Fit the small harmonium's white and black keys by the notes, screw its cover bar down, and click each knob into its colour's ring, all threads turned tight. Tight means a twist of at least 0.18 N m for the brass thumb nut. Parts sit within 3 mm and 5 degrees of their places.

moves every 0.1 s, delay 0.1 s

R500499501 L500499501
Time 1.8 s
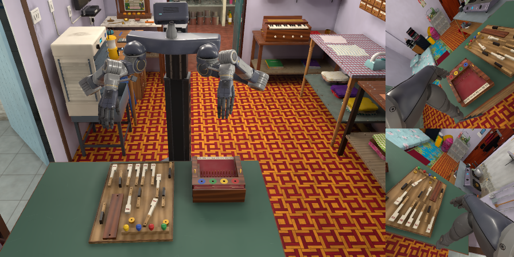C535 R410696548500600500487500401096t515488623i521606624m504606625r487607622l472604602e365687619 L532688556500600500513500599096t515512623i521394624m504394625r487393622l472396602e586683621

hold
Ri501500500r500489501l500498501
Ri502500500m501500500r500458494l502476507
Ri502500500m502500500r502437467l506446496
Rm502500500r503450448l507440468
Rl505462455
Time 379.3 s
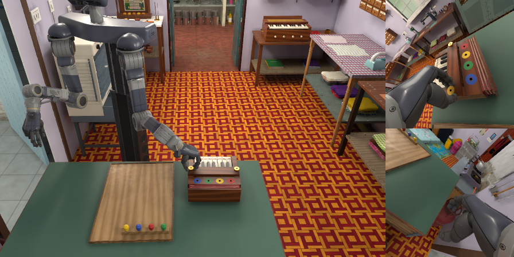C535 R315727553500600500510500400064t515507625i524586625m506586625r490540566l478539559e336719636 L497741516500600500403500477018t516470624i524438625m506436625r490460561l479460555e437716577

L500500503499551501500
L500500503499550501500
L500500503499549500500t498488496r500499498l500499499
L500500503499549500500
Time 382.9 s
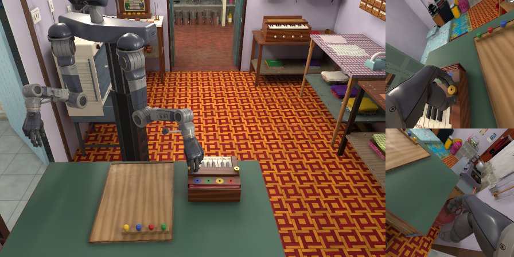C535 R315727553500600500510500400064t515507625i524586625m506586625r490540566l478539559e336719636 L497741517500600500450500587028t515475624i524432626m506432626r490460565l478461557e435719591

L500500500501449500500
L500499500501449500500
L500500500500449500500
L500500500501449500500
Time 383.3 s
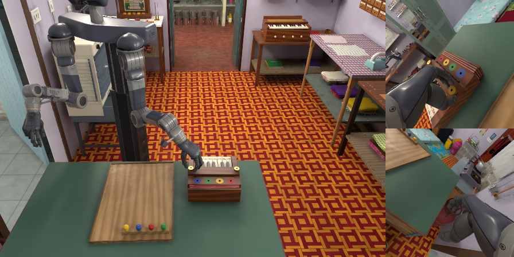C535 R315727553500600500510500400064t515507625i524586625m506586625r490540566l478539559e336719636 L497741517500600499404500528028t515475624i524432626m506432626r490460566l479461559e434718588

L500499501501449500500e515486460
L500499500501449500500
L501500501501449500500
L500500501500450500500
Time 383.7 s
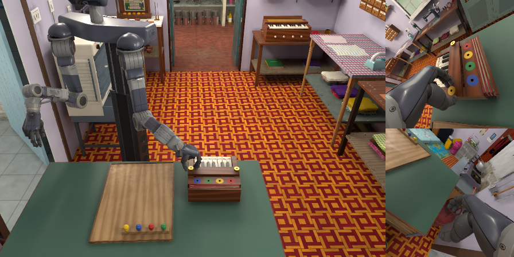C535 R315727553500600500510500400064t515507625i524586625m506586625r490540566l478539559e336719636 L497741516501600499411500453028t515475624i524432626m506432626r490460566l479461559e439713572

L499500501500453500500
L499499501501471500500
L499499501500490500500
hold
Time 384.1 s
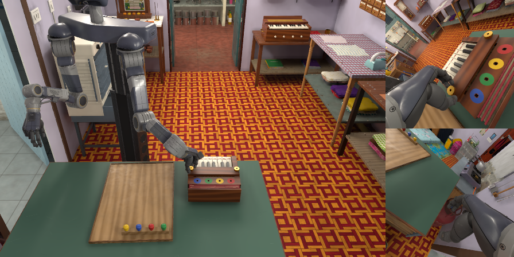C535 R315727553500600500510500400064t515507625i524586625m506586625r490540566l478539559e336719636 L497742516501600501456501410028t515475624i524432626m506432626r490460566l479461559e443703556

hold
L500499502500502500500t500496500i499505500m500505500
L500499501500503500500t500495500i499506500
L500499501500504500500t500495500i500506500m500506500
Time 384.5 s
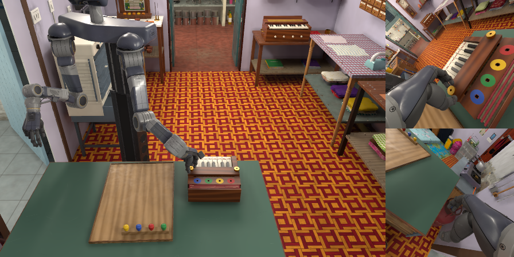C535 R315727553500600500510500400064t515507625i524586625m506586625r490540566l478539559e336719636 L497742516501600500457501410026t515474624i524433626m506433626r490460566l479461559e443703556

L500499501500504500500t500501500i500506500m500501500
L500499501500505500500t501496499i500503499m500503499
L499500501500507500500t501490497i499504498m500505497r500500497l500500498
L499500501499514500500t501487497i499504498
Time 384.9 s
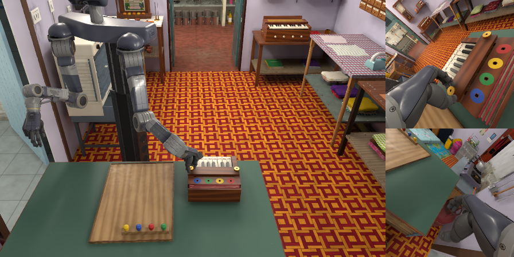C535 R315727553500600500510500400064t515507625i524586625m506586625r490540566l478539559e336719636 L497741516501600501451501413021t515473625i524438626m506436626r490460566l479461559e442704557

L499499501499522500500t500491498i499504499r500500497l501500497
L500499502500534500500m500504499r500500497
L500499502500545500500l501499498
L499499502499550500500t500491498r500500497l500500498
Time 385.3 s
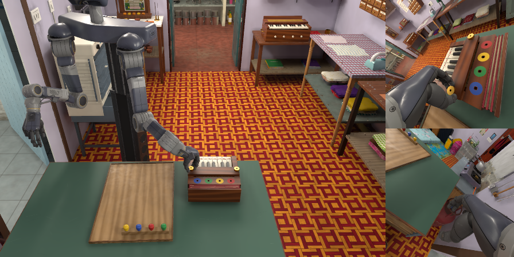C535 R315727553500600500510500400064t515507625i524586625m506586625r490540566l478539559e336719636 L497742516500600500424500434019t515471624i524437626m506436625r490460562l479461556e440710565

L499500502499551500500t500489497i499505498m500505498l500500498
L499500502500552500500t500488497i499506498r500499497l500500498
L499500502500552500500t500487496l500499498
L500500503500550500500r500499497l500499498
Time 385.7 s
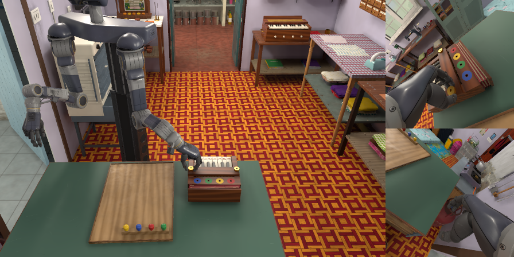C535 R315727553500600500510500400064t515507625i524586625m506586625r490540566l478539559e336719636 L497742516500600499400500506019t516471624i524437625m506437625r490460559l479460554e435717584

L500500503499549500500t499488496r500499498
L500500503499549501500
L500500503500549501500
L501500502500550501500t498490497i499508498m500506498r500499499l500499499
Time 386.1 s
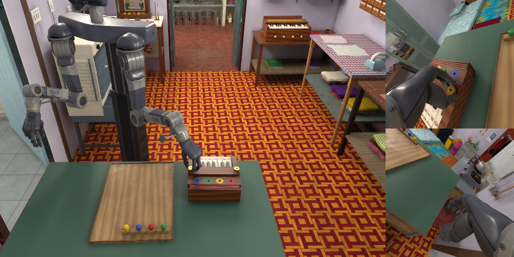C535 R315727553500600500510500400064t515507625i524586625m506586625r490540566l478539559e336719636 L497742517500600500431500573018t516470624i524437626m506436625r490458557l478459552e433719592

L501499502499551501500e528494487
L501499502499552501500
L501499502499552501500
L501499502500552501500
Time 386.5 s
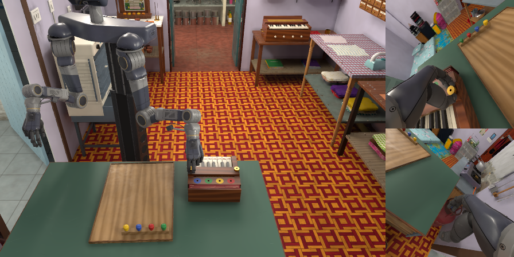C535 R315727553500600500510500400064t515507625i524586625m506586625r490540566l478539559e336719636 L497742517500600500501500600019t516470624i524437626m506436625r490458556l478458551e443717586

L501499502500552501500
L501498502500552501500
L501498502500552501500
L501498501500552501500
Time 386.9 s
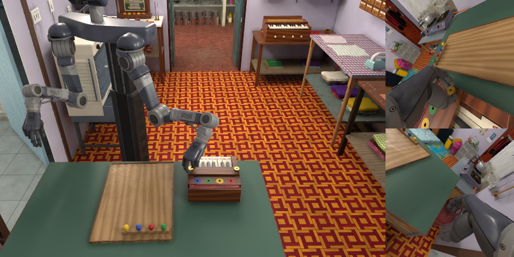C535 R315727553500600500510500400064t515507625i524586625m506586625r490540566l478539559e336719636 L497742517500600500571500570018t516470624i524438626m506436625r490458556l478458551e460708577

L501498501501550501500
L501498502501534501500
hold
hold
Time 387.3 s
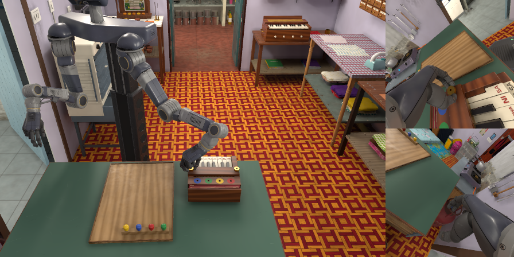C535 R315727553500600500510500400064t515507625i524586625m506586625r490540566l478539559e336719636 L497742517500600500599500511018t516470624i524437626m506436625r490458556l478458551e472696569

L501498502500500500500t498489497r499499500
hold
Lt498491498i499506498m500505498
L500498501501499500500t500496499i499502499m500502499
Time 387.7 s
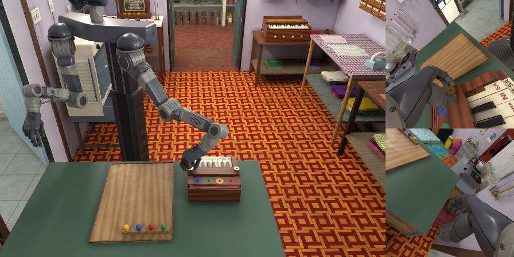C535 R315727553500600500510500400064t515507625i524586625m506586625r490540566l478539559e336719636 L497742517500600500600500509018t515470624i524437626m506436625r490457556l478458551e472696568

L500498501501497500500t501501500i500499500m500499500r501501500
L500498501501494500500t500502500i500498500m500499500
L500498501500491500500t500503500i500497500m500498500
L500497502500482500500t500504500m500497500
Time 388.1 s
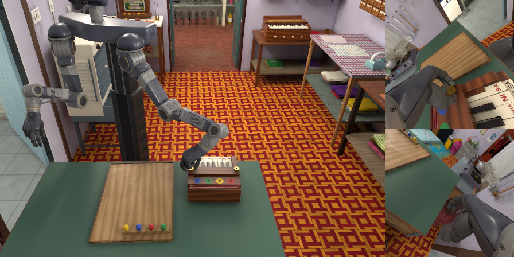C535 R315727553500600500510500400064t515507625i524586625m506586625r490540566l478539559e336719636 L497742517500600500599500513022t515472624i524435626m506434626r490458556l478458551e472696569

L500497502500473500500t500502500i500498500
L499498502500463500500
L498498502500455500500t500499500
L498499502501451500500i500498500r500501502l500501501
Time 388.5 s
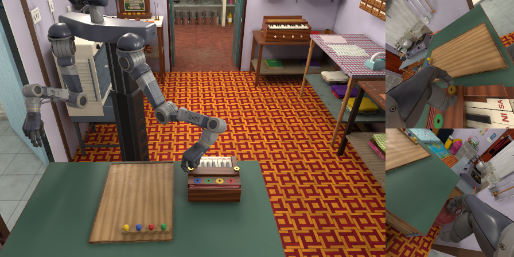C535 R315727553500600500510500400064t515507625i524586625m506586625r490540566l478539559e336719636 L498741517500600500586500550028t515474624i524432626m506431626r491458556l478458551e466703574

L498499501501450500500t500501500l501503503
L499499501500449500500r500501506l500501504
L499499501500449500500i499500500l500501503
L499499501500450500500l501501506
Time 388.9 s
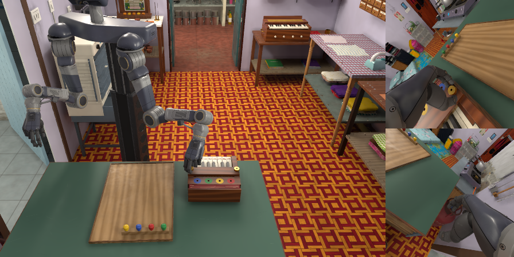C535 R315727553500600500510500400064t515507625i524586625m506586625r490540566l478539559e336719636 L497741517499600500528500596029t515475624i524431626m506431626r491459559l478460553e449714582

L499499501500450500500r499500502
L499500500500450500500r499500502
L499500500500450499500r500500502
L499499500501450499500r500500502
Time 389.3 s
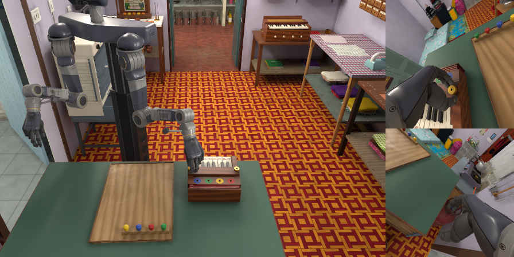C535 R315727553500600500510500400064t515507625i524586625m506586625r490540566l478539559e336719636 L497741517499600500454500589029t515475624i523431626m506431626r490459564l479461559e435719590

L499499500500449500500
L500499499500449500500e507498485
L500500500501449500500
L501499500501449500500
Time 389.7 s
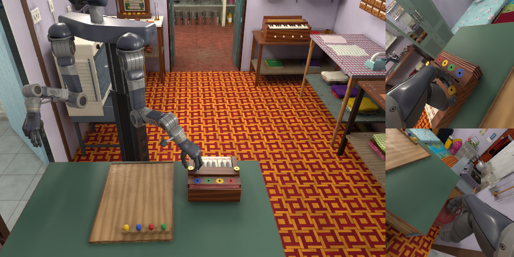C535 R315728553500600500510500400064t515507625i524586625m506586625r490540566l478539559e336719636 L497741517500600499405500533029t515475624i523431626m506431626r490459565l479461559e434719589

L501499500501449499500
L500500501501449500500
L500500501500449500500
L500500501500449500500
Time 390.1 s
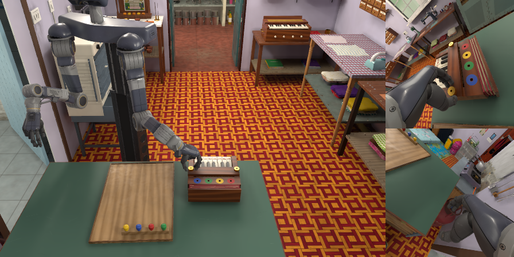C535 R315727553500600500510500400064t515507625i524586625m506586625r490540566l478539559e336719636 L497741516501600500409500458029t515475624i523431626m506431626r490459565l479461559e438714572

L500500501500451500500
L499499501501467500500
hold
L500499502500498500500
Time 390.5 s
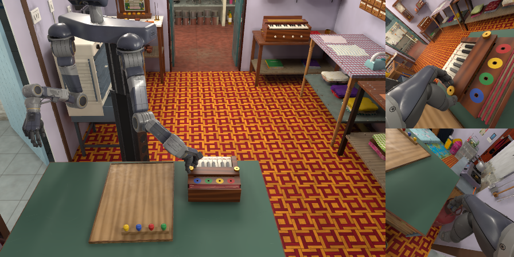C535 R315727553500600500510500400064t515507625i524586625m506586625r490540566l478539559e336719636 L497742516501600501455501411029t515475624i523431626m506431626r490459565l479461559e442704556

hold
Lt500499501i500504500m500503500
L499499501499501500500t500497501i500506500m500506500
L499500501499503500500t500496500i500506499
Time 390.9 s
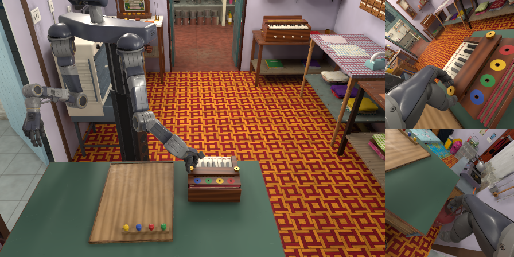C535 R315727553500600500510500400064t515507625i524586625m506586625r490540566l478539559e336719636 L497742516501600501457501410028t515475624i523432626m506432626r490459565l479461559e442703556

L500500501500504500500t500494500i500507500m500506500
L500499501500504500500t500494500i500502500m500501500
L499499501500504500500t500497499i500501499m500503498
L499500501500506500500t500492497i499503498m500505497r500500499l500499498
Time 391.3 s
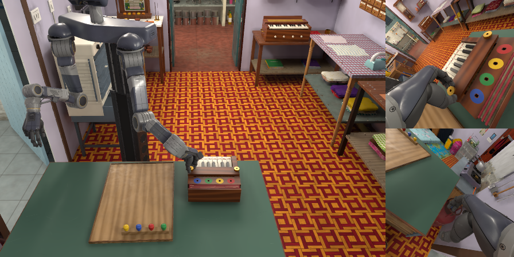C535 R315727553500600500510500400064t515507625i524586625m506586625r490540566l478539559e336719636 L497742516501600500452501412020t515472625i524438626m506436626r490459565l479461559e442704557

L500499501500512500500t500491497i499505498m500506497r500500497l501500497
L499499501500520500500m500505498l501500497
L499499502499532500500t500492498r500500497l501500497e495518529
L499499502499544500500r500500497
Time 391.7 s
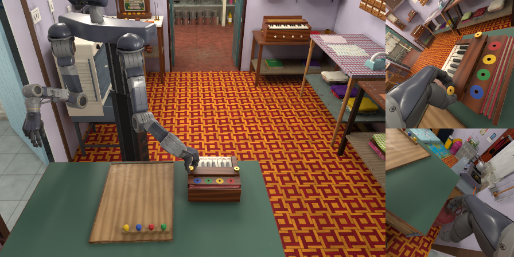C535 R315727553500600500510500400064t515507625i524586625m506586625r490540566l478539559e336719636 L497742516501600501437501422019t516471624i523438625m506436625r490459563l479461557e440707561

L499499502500550500500i500504499l500500498
L499499502500551500500t499491498r500500497l500500498
L499499502500551500500t499489497i499504499m500505498l500500498
L499499502499551500500t499488497i499505499m500506498r500499497l500499498
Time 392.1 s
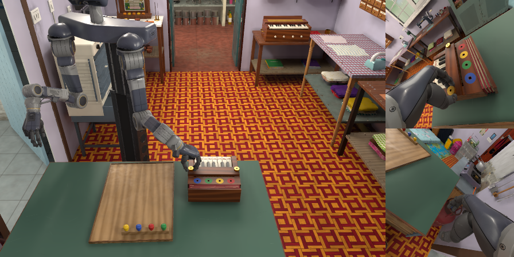C535 R315727553500600500510500400064t515507625i524586625m506586625r490540566l478539559e336719636 L497742516500600500401500483019t516471624i524438625m506436625r490460560l479461554e437716579

L500499502499550501500
L500499503500549501500i499506498l500499499
L500500503499549500500r500499499l500499499
L500500503499549500500
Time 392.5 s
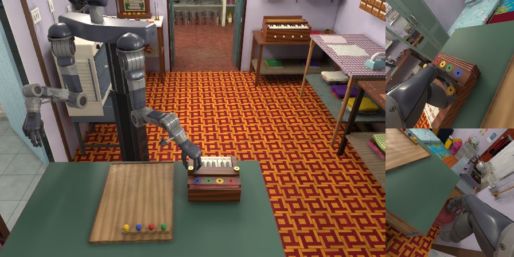C535 R315727553500600500510500400064t515507625i524586625m506586625r490540566l478539559e336719636 L497742516500600500417500556019t516470624i524437625m506436625r490459557l479460552e433719591

L500499503499550501500
L501499502499551501500r499499499l500499499
L501499502499551501500
L501499502499551501500e539488482
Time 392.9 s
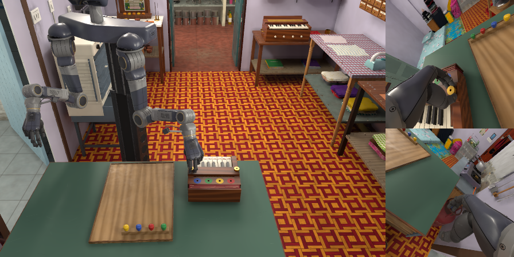C535 R315727553500600500510500400064t515507625i524586625m506586625r490540566l478539559e336719636 L497742517500600500477500597018t516470624i524437625m506436625r490458556l478459551e438718588

L501499502500552501500
L501498502500552501500
L501498501500552501500
L501498501500552501500
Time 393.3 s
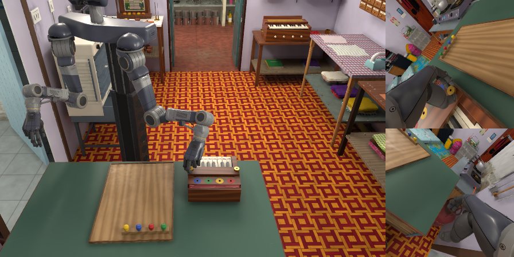C535 R315727553500600500510500400064t515507625i524586625m506586625r490540566l478539559e336719636 L497742517500600500552500585018t516470624i524438625m506436625r490457556l478458550e455712580

L501498501500552501500
L501498501500551501500
L501497502500538501500
L501497502501517501500
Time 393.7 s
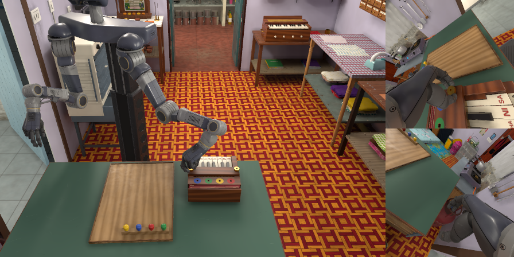C535 R315727553500600500510500400064t515507625i524586625m506586625r490540566l478539559e336719636 L497742517500600500597500524018t516470624i524437625m506436625r490457556l478458550e470699571

hold
hold
L500498501500498500500t498492498i499505499m500505498
L500498501500496500500t500498500i500501500m500502500
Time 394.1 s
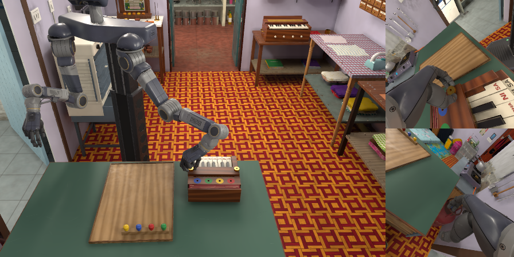C535 R315727553500600500510500400064t515507625i524586625m506586625r490540566l478539559e336719636 L497742517500600501600500509018t516470624i524437625m506436626r490457556l478458550e472696568

L500497501500494500500t500501500i500499500m500499500
L500498501500490500500t501502500i500498500m500498500
L500498501500480500500t500503500i500497500m500497500
L500497502500471500500t500503500i500497500m500497500
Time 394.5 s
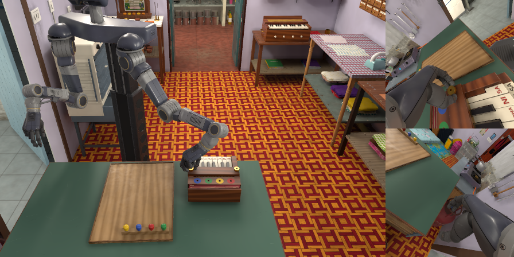C535 R315727553500600500510500400064t515507625i524586625m506586625r490540566l478539559e336719636 L497742517500600500598500518022t516472625i524435626m506434626r490457556l478458550e471697570

L499497502500462500500
L498498502500455500500
L498499502501451500500t500501500r500501502l500501501
L498499501501451500500r501503503l501502505
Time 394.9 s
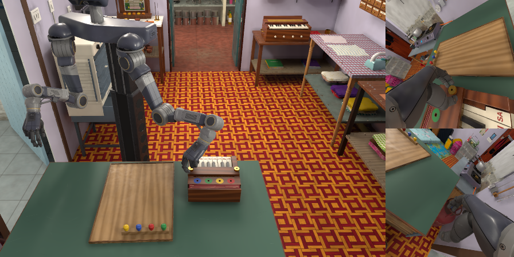C535 R315727553500600500510500400064t515507625i524586625m506586625r490540566l478539559e336719636 L497741517500600500574500568028t516474625i524432626m506431626r490457556l478458550e461707576

L499500501500451500500i499499500m500500499r500502506l500501504
L499500501500451500500t499501500r500501504l501502504
L499499501500451500500r500500503l501501504
L499499501500452500500r500500502l501501504
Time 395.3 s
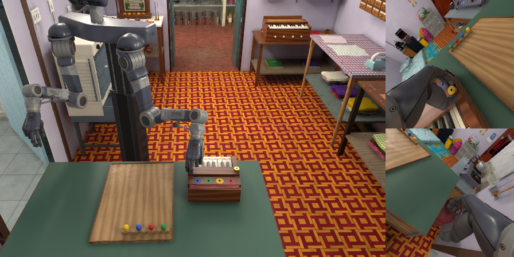C535 R315727553500600500510500400064t515507625i524586625m506586625r490540566l478539559e336719636 L497741517499600500508500600029t516475624i524432626m506431625r490460561l478460555e445716584

L499499501500452500500r500500502
L499499500500451499500r500500502
L499500500500451499500r500500502l500500501
L499500500501451500500r500500502
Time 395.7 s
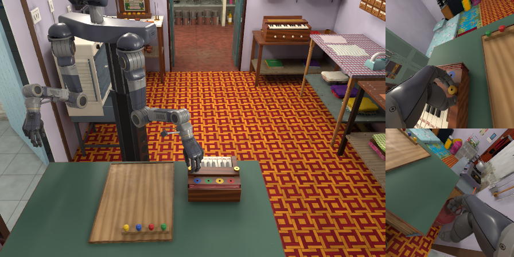C535 R315727553500600500510500400064t515507625i524586625m506586625r490540566l478539559e336719636 L497741517500600499432501573029t515475624i523431626m506431625r490460564l479461559e433719592

L500499500501450500500e507497486
L501499500500450500500
L501500500500451499500
L500501500501451500500
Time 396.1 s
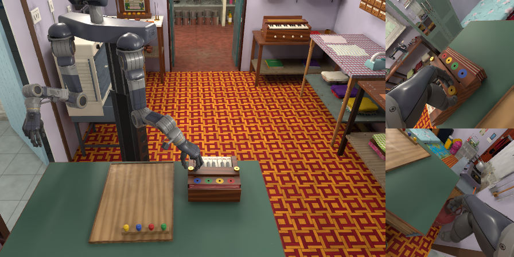C535 R315727553500600500510500400064t515507625i524586625m506586625r490540566l478539559e336719636 L497741517500600499401500517029t515475624i523431626m506431625r490460566l478461559e435718586

L500501501501450500500
L500500501500454500500
L500499501500472500500
L500499501500490500500
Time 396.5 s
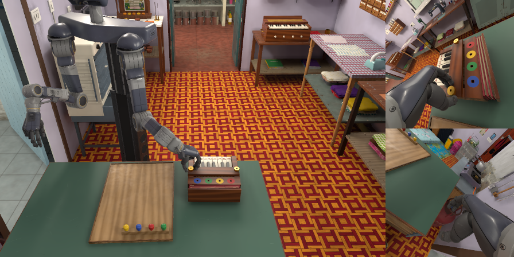C535 R315727553500600500510500400064t515507625i524586625m506586625r490540566l478539559e336719636 L497742516501600500418500443029t515475624i523431626m506431625r490460566l478461559e439711568

L499499502
hold
Lt500495500i500505500m500504500
L500499501500502500500i500506500
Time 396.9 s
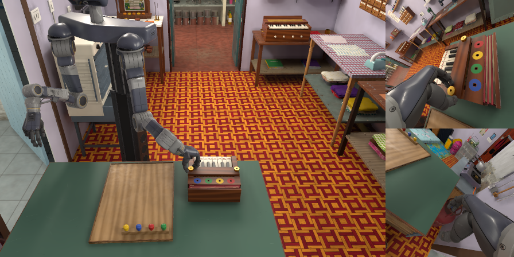C535 R315727553500600500510500400064t515507625i524586625m506586625r490540566l478539559e336719636 L497742516501600500420500440029t515475624i523431626m506431625r490460566l478461559e439711567

L500499501500503500500t500495500i500506500m500504500
L500499501500503500500t500500499i500506500m500505500
L500500502500504500500i500501499
L499500502500505500500t500495499i500502499m500501500
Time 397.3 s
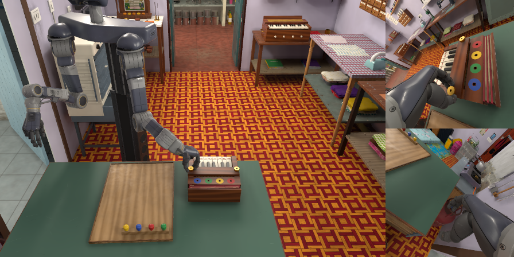C535 R315727553500600500510500400064t515507625i524586625m506586625r490540566l478539559e336719636 L497742516501600500418501442021t515472625i524437626m506435625r490460566l478461559e439711568

L499499501500507500500t501489498i500503499m500501499r500499498l500499498
L499499501500514500500t501484497i499506499m500503498r500500497l501500497
L499499501500522500500i499507498m500505497r500500497l501499497
L500499502499535500500i499507498r500500497l501499497
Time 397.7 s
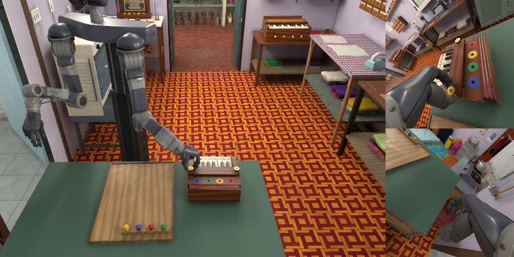C535 R315727553500600500510500400064t515507625i524586625m506586625r490540566l478539559e336719636 L497742516501600500411501454019t516471624i524438626m506436625r490460564l479461558e438713571

L500500503499547501500m500506498r500500497
L499500502499553501500t500487496r500500497l500500498
L499500502500554500500r500500497l500500498
L500499502499553500500e497504525
